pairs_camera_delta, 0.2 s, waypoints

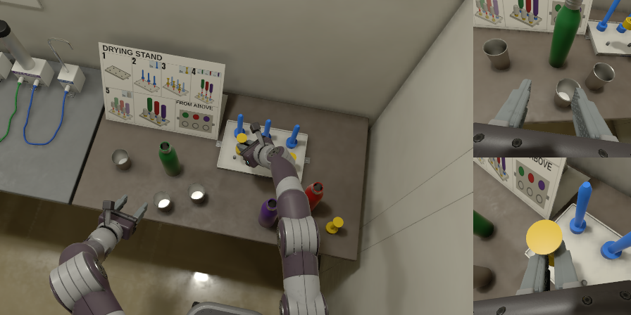R 22 -38 1348, -45 -21 87, 77 -59 25, 13. L -307 140 1250, 27 -47 84, 93 35 -11, 56. Base. Camera 2193, 2 -37 -93

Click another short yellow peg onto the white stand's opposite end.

R: position x=-15 y=+10 z=+36 rotation rx=+0.5 ry=-0.9 rz=-2.3 grip=-13 | L: position x=+0 y=+0 z=+0 rotation rx=+0.0 ry=+0.0 rz=+0.0 | base forward=+0 left=+0 turn_left=+0.0
